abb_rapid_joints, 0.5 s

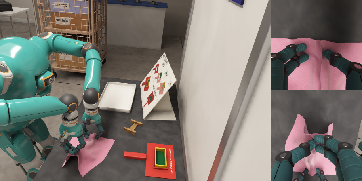R joints 85 95 -70 121 -85 77 47, 409 -338 88, 0 1 -100, -100 0 0, 0, tips 0 -9 144, 12 3 145, -12 3 145. L joints 120 7 -100 66 -73 67 70, 439 -163 16, -1 0 -100, 98 -17 -1, 31, tips 0 23 144, 12 -28 146, -12 -23 146. Torso joints 429. Base. Camera 688 -982 773, -5 87 -50, 99 10 6
T_ROB_R: MoveAbsJ [85.1,95.1,-70.0,121.3,-85.1,77.0,47.3], vmax, fine, tool0;
T_ROB_R: g_MoveTo 0.0;
T_ROB_R: Set_thumb [0.0,-9.1,143.6];
T_ROB_R: Set_index [11.5,2.6,144.5];
T_ROB_R: Set_middle [-11.5,2.8,145.2];
T_ROB_L: MoveAbsJ [119.6,6.7,-100.0,66.3,-72.7,67.4,70.1], vmax, fine, tool0;
T_ROB_L: g_MoveTo 31.4;
T_ROB_L: Set_thumb [0.0,23.1,144.4];
T_ROB_L: Set_index [11.5,-28.1,145.9];
T_ROB_L: Set_middle [-11.5,-22.8,145.6];
Set_torso [429.1];
Set_base [0.0,0.0,0.0];

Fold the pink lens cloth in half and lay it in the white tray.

T_ROB_R: MoveAbsJ [85.1,95.1,-70.0,121.2,-85.0,77.0,47.3], vmax, fine, tool0;
T_ROB_R: Set_thumb [0.0,10.5,132.8];
T_ROB_R: Set_index [11.5,-10.9,137.5];
T_ROB_R: Set_middle [-11.5,-13.0,136.9];
T_ROB_L: MoveAbsJ [119.5,6.6,-100.1,66.1,-72.9,67.2,69.9], vmax, fine, tool0;
T_ROB_L: g_MoveTo 18.1;
T_ROB_L: Set_thumb [0.0,16.4,143.6];
T_ROB_L: Set_index [11.5,-19.1,144.9];
T_ROB_L: Set_middle [-11.5,-17.5,145.2];
Set_base [0.1,0.0,0.0];
